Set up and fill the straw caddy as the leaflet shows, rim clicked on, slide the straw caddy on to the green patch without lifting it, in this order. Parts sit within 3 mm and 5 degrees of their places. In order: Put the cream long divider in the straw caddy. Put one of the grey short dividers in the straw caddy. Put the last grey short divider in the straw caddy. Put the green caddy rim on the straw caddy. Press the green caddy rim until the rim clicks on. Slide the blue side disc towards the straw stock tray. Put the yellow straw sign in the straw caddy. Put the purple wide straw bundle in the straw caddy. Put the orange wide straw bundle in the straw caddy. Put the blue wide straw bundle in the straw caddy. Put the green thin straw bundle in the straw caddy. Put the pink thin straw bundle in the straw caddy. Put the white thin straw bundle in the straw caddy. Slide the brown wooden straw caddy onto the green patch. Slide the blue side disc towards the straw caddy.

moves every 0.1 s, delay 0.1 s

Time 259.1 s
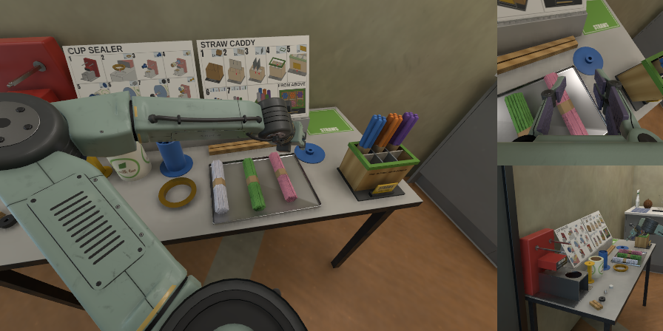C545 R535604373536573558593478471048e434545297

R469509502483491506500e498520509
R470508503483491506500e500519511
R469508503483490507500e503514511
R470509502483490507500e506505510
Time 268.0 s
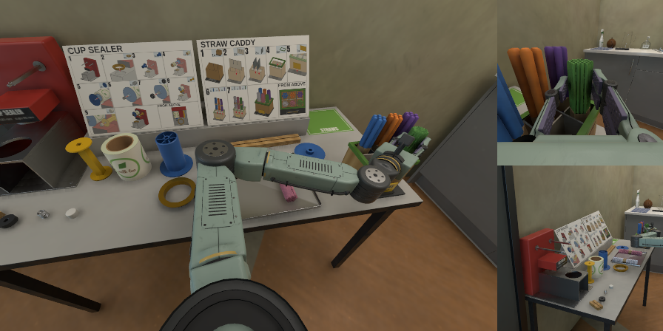C545 R619595362577499563563500423040e482590335

hold
hold
R500500500500500500508
hold
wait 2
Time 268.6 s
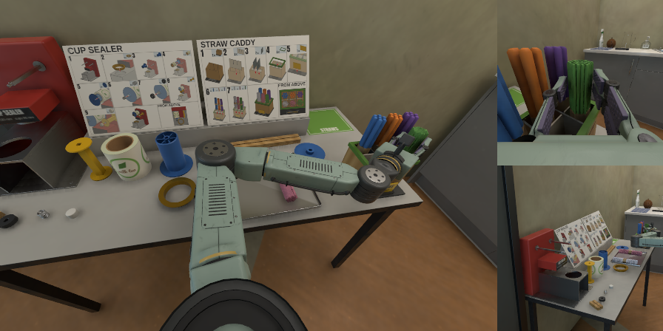C545 R619595362577499563563500423048e482590335

hold
hold
R490498492
R479497484499500501500
R469497481495500503500
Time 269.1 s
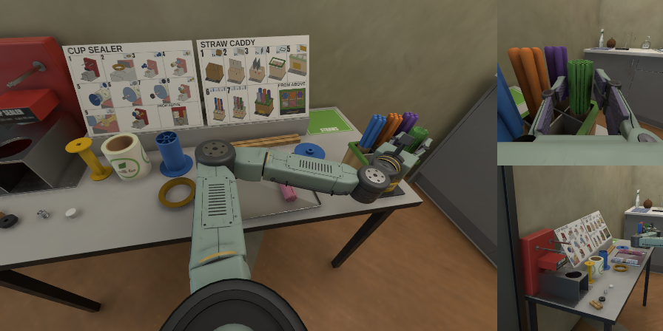C545 R618595361578499563563500422049e481590335

R466499482491501505500
R469502488487501508500
R474504495484502509500
R479505500483502510500
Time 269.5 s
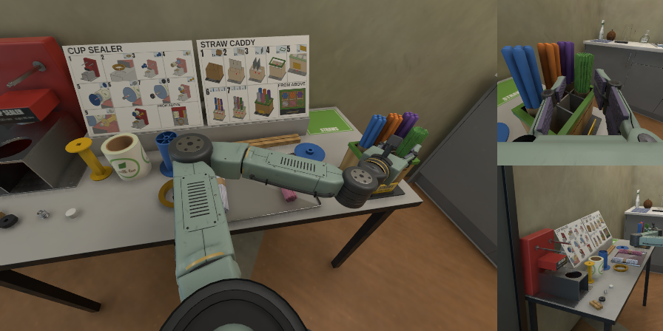C545 R605594354578512562563495422048e469582332

R478505501482501510500
R477505502483499510500
R475506505483498510500
R472507508483495509500e486465482
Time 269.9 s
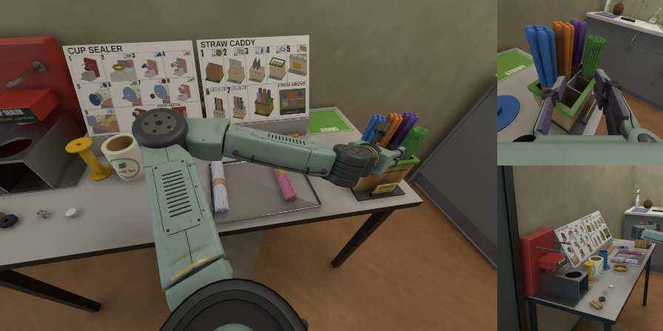C545 R596596354575536555563485424049e460563326

R470507510484493509500e485487488
R469508512484492508500e487497491
R469508513485491508500e489496492
R468508515486489508500e491501495
